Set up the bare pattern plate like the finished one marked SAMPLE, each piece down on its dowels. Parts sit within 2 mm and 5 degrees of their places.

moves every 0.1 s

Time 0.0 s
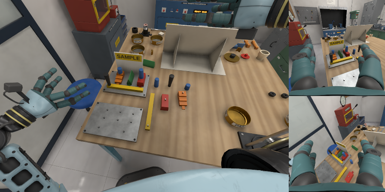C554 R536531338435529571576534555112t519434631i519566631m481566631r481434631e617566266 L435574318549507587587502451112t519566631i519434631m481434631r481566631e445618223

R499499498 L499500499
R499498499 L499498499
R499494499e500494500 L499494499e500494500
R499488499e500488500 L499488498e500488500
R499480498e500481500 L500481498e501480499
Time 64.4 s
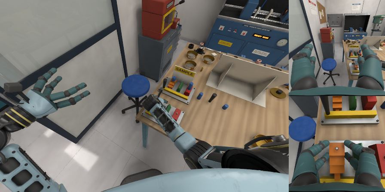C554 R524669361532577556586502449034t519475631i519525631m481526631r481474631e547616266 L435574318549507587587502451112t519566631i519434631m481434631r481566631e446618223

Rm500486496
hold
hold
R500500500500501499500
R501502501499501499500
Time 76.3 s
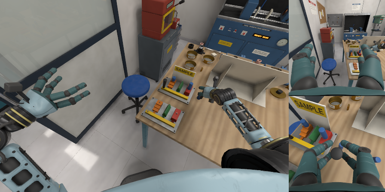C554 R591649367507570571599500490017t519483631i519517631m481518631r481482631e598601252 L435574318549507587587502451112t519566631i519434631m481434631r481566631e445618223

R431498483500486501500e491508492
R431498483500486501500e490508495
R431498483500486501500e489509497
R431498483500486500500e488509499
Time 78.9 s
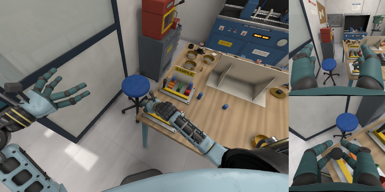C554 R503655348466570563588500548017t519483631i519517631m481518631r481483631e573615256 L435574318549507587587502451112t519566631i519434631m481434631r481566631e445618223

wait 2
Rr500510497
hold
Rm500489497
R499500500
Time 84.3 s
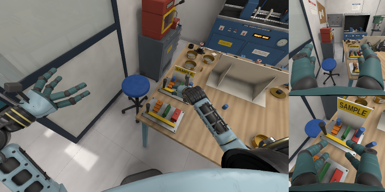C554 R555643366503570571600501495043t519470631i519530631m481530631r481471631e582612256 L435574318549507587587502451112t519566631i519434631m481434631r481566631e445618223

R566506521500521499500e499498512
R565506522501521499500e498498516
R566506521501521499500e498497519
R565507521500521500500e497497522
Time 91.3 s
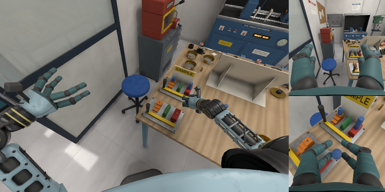C554 R562650351483569570597500523019t519482631i519518631m481519631r481481631e600599243 L435574318549507587587502451112t519566631i519434631m481434631r481566631e445618223

R462492469500476500500
R465498472500478500500
R472506478500483501500m500493497r500508498
R482515486500489501500
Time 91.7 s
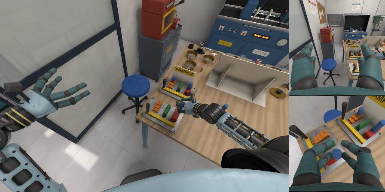C554 R551650342468569565590500544019t519482631i519518631m481519631r481481631e607592244 L435574318549507587587502451112t519566631i519434631m481434631r481566631e445618223

R491516493
R497512496m500492498
Rm500492498
R500502498r500508497
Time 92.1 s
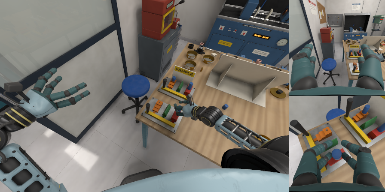C554 R549654341466569563588501547019t519482631i519518631m481519631r481481631e606593244 L435574318549507587587502451112t519566631i519434631m481434631r481566631e445618223

Rr500509497
hold
hold
R499501499m500491497
R498503499
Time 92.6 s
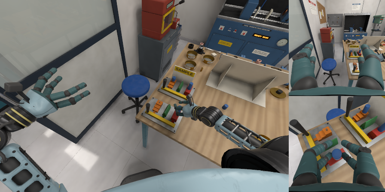C554 R549655341466569563588501547019t519482631i519518631m481519631r481481631e606593244 L435574318549507587587502451112t519566631i519434631m481434631r481566631e445618223

R497505499
R498505499r500509497
R498505499
R499505499m500490498
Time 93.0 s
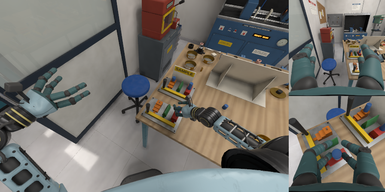C554 R549656341466569563588501547019t519482631i519518631m481519631r481481631e605594244 L435574318549507587587502451112t519566631i519434631m481434631r481566631e445618223

R500506499
R500506499m500490497r500510497
R500506499
R499506498
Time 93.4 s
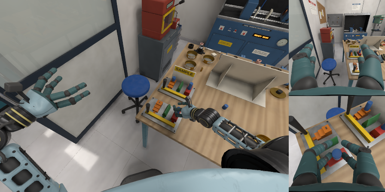C554 R549659341466569563588501547019t519482631i519518631m481519631r481481631e605595245 L435574318549507587587502451112t519566631i519434631m481434631r481566631e445618223

R499506498
R499505499m500490497
R500504499
R500503499
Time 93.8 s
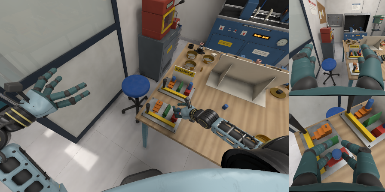C554 R549661341466569563588501547019t519482631i519518631m481519631r481481631e604596245 L435574318549507587587502451112t519566631i519434631m481434631r481566631e445618223

Rm500489496
hold
Rr500511497
hold
Rt500498500i500502500m500491497r500509497
R500500499t500490500i500510500m500500498r500500498
R500499499m500502498r500498498
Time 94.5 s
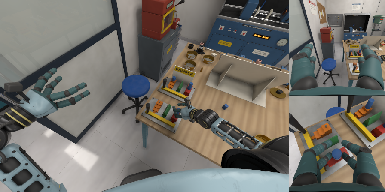C554 R549661341466569563588501547024t519480631i519520631m481519631r481481631e604596245 L435574318549507587587502451112t519566631i519434631m481434631r481566631e445618223

Rm500503498r500497498
Rm500504499r500496499
Rm500506500r500495500
Rm500506502r500494502
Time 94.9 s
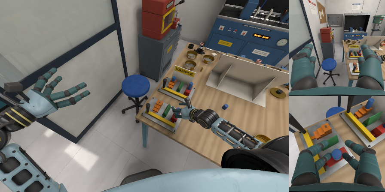C554 R549661341466569563588501547039t519472631i519528631m481523629r481477629e604596245 L435574318549507587587502451112t519566631i519434631m481434631r481566631e445618223

hold
Rm500503501
R499495499
R499484499r500499500
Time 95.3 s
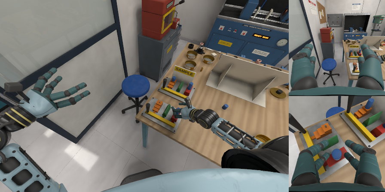C554 R549660341466569563588501547039t519472631i519528631m481527631r481472631e604596245 L435574318549507587587502451112t519566631i519434631m481434631r481566631e445618223

R500471499
R503457499500501500500e514483498
R509452500500504500500t500497500i500503500m500503500r500497500e515481496
R522458503500509500500e511484491
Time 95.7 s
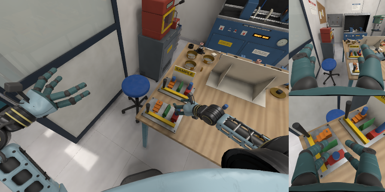C554 R550649341467569564589501546040t519472631i519528631m481528631r481472631e608591244 L435574318549507587587502451112t519566631i519434631m481434631r481566631e445618223

R535471505500515500500e504492485
R547490508500520499500e496502481
R554505509501523499500e488511480
R558515510501524499500
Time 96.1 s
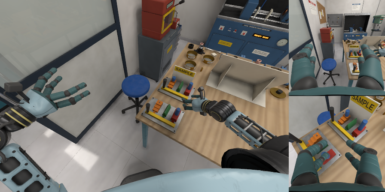C554 R563643344479570569596501528045t519469631i519530631m481530631r481470631e608590239 L435574318549507587587502451112t519566631i519434631m481434631r481566631e445618223

R559518510501525500500
R559520510500525500500
R559520510500526500500e480521496
R559520510500526499500
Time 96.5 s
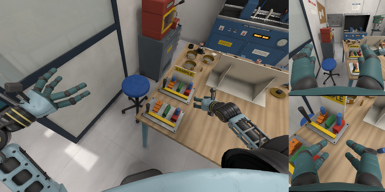C554 R583649348498569572600501501045t519469631i519530631m481530631r481470631e602596235 L435574318549507587587502451112t519566631i519434631m481434631r481566631e445618223

R559520510500526499500
R559520510500525499500
R559520511500525499500e481520516
R559520511500525499500e482518522
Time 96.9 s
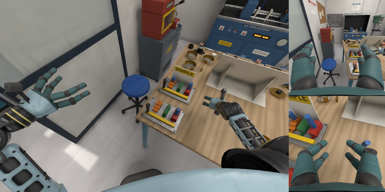C554 R603656352519569570596501473045t519469631i519531631m481530631r481470631e596602238 L435574318549507587587502451112t519566631i519434631m481434631r481566631e445618223

R559520511500525499500e483517527
R558520511500525500500e482515531
R557520511500525500500e483512536
R556519511500525500500e484509541
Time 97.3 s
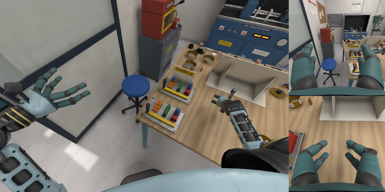C554 R624662355537569562585500448045t519469631i519531631m481530631r481470631e591607248 L435574318549507587587502451112t519566631i519434631m481434631r481566631e445618223

R552518510500524500500e487505543
R542514508500519499500
R531510505500514499500
R518506502
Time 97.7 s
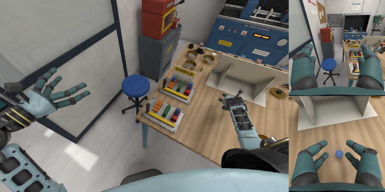C554 R639667358550569552571500430045t519469631i519531631m481530631r481469631e588608260 L435574318549507587587502451112t519566631i519434631m481434631r481566631e445618223

R509503501500505500500
hold
hold
R499499499
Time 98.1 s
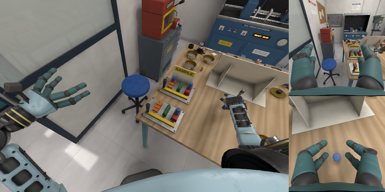C554 R642668359552569550568500427045t519469631i519531631m481530631r481469631e587608263 L435574318549507587587502451112t519566631i519434631m481434631r481566631e445618223

hold
hold
R498510498t500501500i500499500m500499500r500501500
R497520497499499500500m500499500
R497526498t500504499i500494499m500494499r500506499
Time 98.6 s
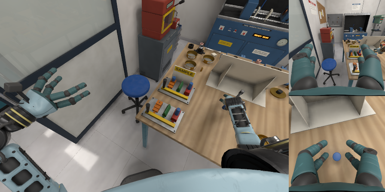C554 R642671358552570549568500427044t519470631i519530631m481530631r481470631e586608264 L435574318549507587587502451112t519566631i519434631m481434631r481566631e445618223

R498524498t500503500i500497500m500497500r500503500
R498516498t500504499i500495499m500495499r500505499
Rt500500501i500500501m500500501r500500501
Rt500500501r500499500
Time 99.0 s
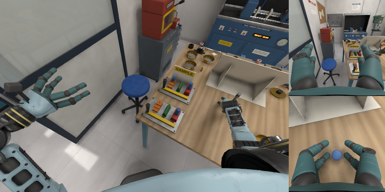C554 R641677358552570549569500428036t519474631i519526631m481526630r481474631e584608266 L435574318549507587587502451112t519566631i519434631m481434631r481566631e445618223

Rt500500501i500500501r500500501
R499500499t500505499i500494499m500494499r500506499
Rt500506499i500494499m500495500r500505500
Rt500506500i500494500m500495500r500506500
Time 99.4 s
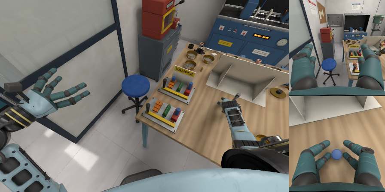C554 R641678358552570549569500428029t519477631i519523631m481523631r481477631e584608267 L435574318549507587587502451112t519566631i519434631m481434631r481566631e445618223

Rt500505500i500495500m500496500r500505500
R500499499t500502499i500497499r500503499
Rt500505498i500492498m500491498r500508498
Rt500505498i500492497r500509497
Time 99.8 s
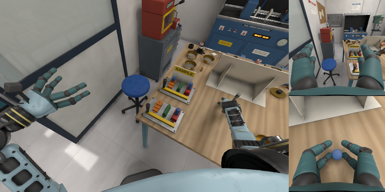C554 R641678358552570549569500428019t519482630i519517630m481520631r481480631e584608267 L435574318549507587587502451112t519566631i519434631m481434631r481566631e445618223

Rt500504499i500493498
R499496499m500492498
R499493499i500499500r500508498
R499487499t500496502i500506503m500498500r500501501
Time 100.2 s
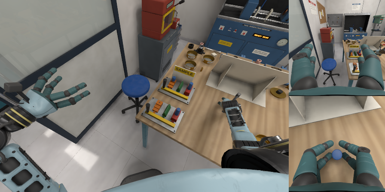C554 R641677358552570549569500428011t519485629i519512629m481520631r481480631e584608266 L435574318549507587587502451112t519566631i519434631m481434631r481566631e445618223

R499483499
R499485499i500506502
hold
Rm500497500r500503499
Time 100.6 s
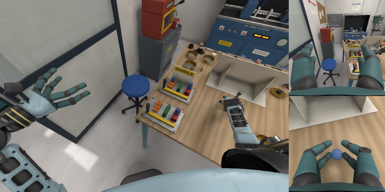C554 R641673358552570549569500428021t519481631i519518631m481520631r481479632e585608264 L435574318549507587587502451112t519566631i519434631m481434631r481566631e445618223

Rr500504499
hold
Rm500496499r500504499
hold
R498492499r500505498
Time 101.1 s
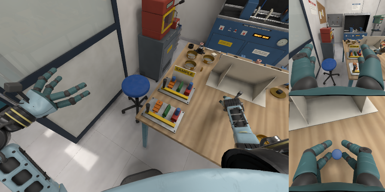C554 R641673358552570549569500428021t519481631i519519631m481520632r481480632e585608264 L435574318549507587587502451112t519566631i519434631m481434631r481566631e445618223

R495480499500499500500m500495498e506499490
R482473499500496500500e506500482
R463474499500491500500r500505498e503503475
R445481500500486500500m500495498e498506473
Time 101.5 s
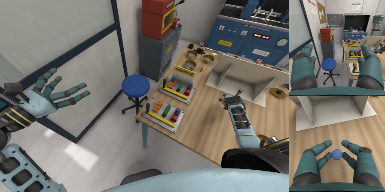C554 R636666358550570551572500430021t519481631i519519631m481520631r481480631e587608259 L435574318549507587587502451112t519566631i519434631m481434631r481566631e445618223

R434486501500483500500m500494498r500506498e495506475
R428490502500481500500e493506478
R427491502501481500500e493504481
R427493501501481500500r500507498e493504484
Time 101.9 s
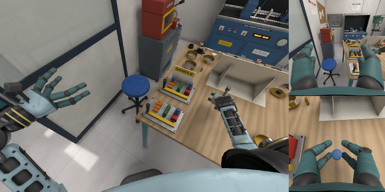C554 R614662360540570560584499445021t519481631i519519631m481520631r481480631e585611252 L435574318549507587587502451112t519566631i519434631m481434631r481566631e445618223

R427492501500481500500e494503488
R427492501500481500500m500493498e494503492
R427492502500481501500e495503495
R427492502500481501500e494503499
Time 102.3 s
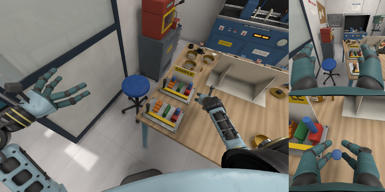C554 R591660361527570567593499464021t519481631i519519631m481520631r481480631e583612248 L435574318549507587587502451112t519566631i519434631m481434631r481566631e445618223

R427492502500481501500r500508498e494503502
R427492502500481500500e493503504
R427492502501481500500m500492498e492503507
R427492502501480500500
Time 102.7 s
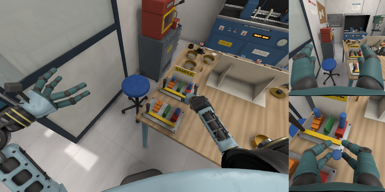C554 R567658362512570570599499484021t519481631i519519631m481520631r481480631e580613249 L435574318549507587587502451112t519566631i519434631m481434631r481566631e445618223

R428491502500480501500r500508498
R428491502500480501500
R428491502500481501500r500509498e487504519
R431495502500482500500m500491498e486503520
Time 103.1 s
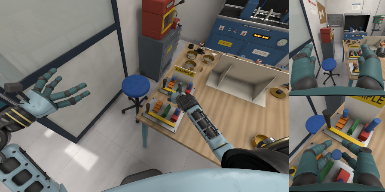C554 R543655363497570571600499505021t519481631i519519631m481520631r481480631e576614254 L435574318549507587587502451112t519566631i519434631m481434631r481566631e445618223

R436500502500483500500
R450508501500486500500
R468516500
R485518499r500510497
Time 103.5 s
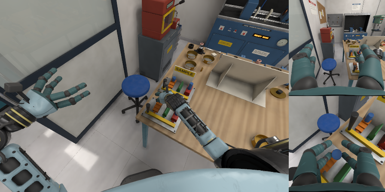C554 R526657364486570570598499521021t519481631i519519631m481519631r481480632e571615259 L435574318549507587587502451112t519566631i519434631m481434631r481566631e446618223

R495513499
R498507499
Rm500490497
hold
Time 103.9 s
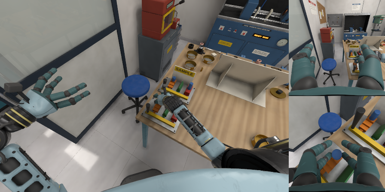C554 R524661364485570570598499522021t519481631i519519631m481520632r481480632e570616259 L435574318549507587587502451112t519566631i519434631m481434631r481566631e445618223

hold
Rr500511497
hold
Rr500511496
hold
R501499499m500489497
hold
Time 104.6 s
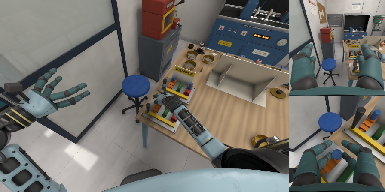C554 R524661364485570570598499522021t519481631i519519631m481520632r481481631e570616259 L435574318549507587587502451112t519566631i519434631m481434631r481566631e445618223

Rm500489496
Rr500511496
hold
hold
R500501499m500488496
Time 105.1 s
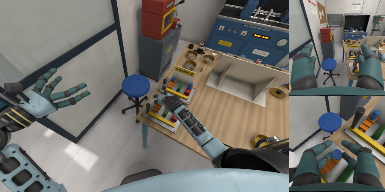C554 R524661364485570570598499522021t519481631i519519631m481519631r481481631e570615259 L435574318549507587587502451112t519566631i519434631m481434631r481566631e445618223

R499503499500500501500
R499505499
R499506499r500512496
R499506499
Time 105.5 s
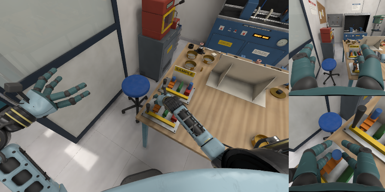C554 R524662364484570570598500522021t519481631i519519631m481519631r481481631e570616259 L435574318549507587587502451112t519566631i519434631m481434631r481566631e445618223

R500507499
R500506499
R500506499
R500506499
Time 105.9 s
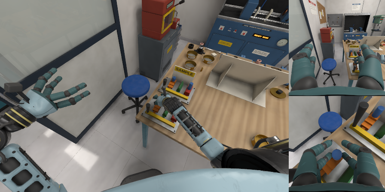C554 R524665364484570570598500522021t519481631i519519631m481519631r481481631e569616259 L435574318549507587587502451112t519566631i519434631m481434631r481566631e445618223

R500507499m500487496
R500506499
R500504499r500513496
Rm500487495
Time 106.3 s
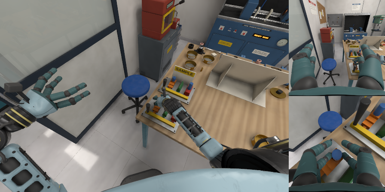C554 R524667364484570570598500522021t519481631i519519631m481519631r481481631e568616259 L435574318549507587587502451112t519566631i519434631m481434631r481566631e445618223

hold
Rr500513495
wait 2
Rt500499500i500501500m500488496r500512496
R500499499t500490500i500510500m500498497r500502497
